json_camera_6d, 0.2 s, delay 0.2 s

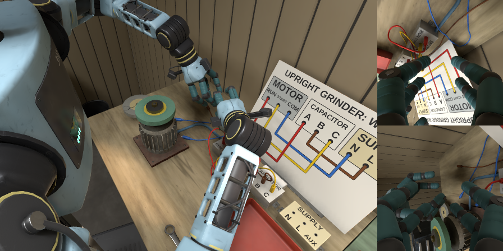R 98 -56 658, -7 -36 93, 19 91 36, 60, tips 19 -39 131, 19 38 132, -19 23 131, -19 -23 131. L 70 -88 722, 50 70 51, 33 -70 63, 28, tips 19 23 131, 19 -21 132, -19 -32 132, -19 32 132. Base. Camera 1453, -2 -70 -72
{"right": {"position": [0.098, -0.056, 0.658], "rotation": [0.980, -0.198, -0.001, 0.185, 0.913, 0.364], "gripper": 0.060, "thumb": [0.019, -0.039, 0.131], "index": [0.019, 0.038, 0.132], "middle": [-0.019, 0.023, 0.131], "ring": [-0.019, -0.023, 0.131]}, "left": {"position": [0.070, -0.088, 0.722], "rotation": [-0.799, 0.151, 0.582, 0.328, -0.702, 0.633], "gripper": 0.028, "thumb": [0.019, 0.023, 0.131], "index": [0.019, -0.021, 0.132], "middle": [-0.019, -0.032, 0.132], "ring": [-0.019, 0.032, 0.132]}, "base": [0.000, 0.000, 0.000]}

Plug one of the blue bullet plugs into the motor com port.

{"right": {"position": [0.099, -0.051, 0.652], "rotation": [0.980, -0.198, -0.001, 0.185, 0.913, 0.364], "gripper": 0.060, "thumb": [0.019, -0.038, 0.131], "index": [0.019, 0.038, 0.132], "middle": [-0.019, 0.023, 0.131], "ring": [-0.019, -0.023, 0.131]}, "left": {"position": [0.066, -0.111, 0.759], "rotation": [-0.870, 0.494, -0.002, -0.284, -0.497, 0.820], "gripper": 0.035, "thumb": [0.019, 0.026, 0.131], "index": [0.019, -0.026, 0.131], "middle": [-0.019, -0.025, 0.131], "ring": [-0.019, 0.025, 0.131]}, "base": [0.000, 0.000, 0.000]}
